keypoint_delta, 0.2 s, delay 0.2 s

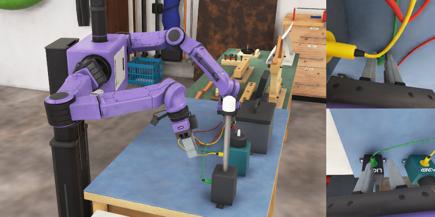R 96 614 1215, 34 94 -4, 11 0 99, 32. L 298 742 1733, 10 94 32, -95 -1 32, 20. Base. Camera 1610, 0 36 93, 100 0 0

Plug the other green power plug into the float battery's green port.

R500500500 L500502500520499493482499506
